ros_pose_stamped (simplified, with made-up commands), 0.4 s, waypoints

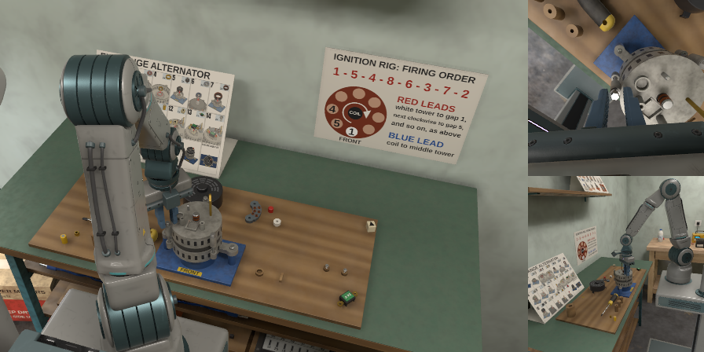R 376 84 164, 0 0 -100, 74 -67 0, 19. Base. Camera -416 -314 1087, 73 17 -67, 26 -96 4
pose: {position: {x: 0.3756, y: 0.0844, z: 0.1645}, orientation: {x: -0.914, y: -0.406, z: -0.001, w: 0.001}}
gripper: {position: 0.0188}
base: {forward: 0.0000, left: 0.0000, turn_left: 0.000}

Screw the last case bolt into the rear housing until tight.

pose: {position: {x: 0.3757, y: 0.0843, z: 0.1647}, orientation: {x: -0.651, y: -0.759, z: 0.000, w: -0.003}}
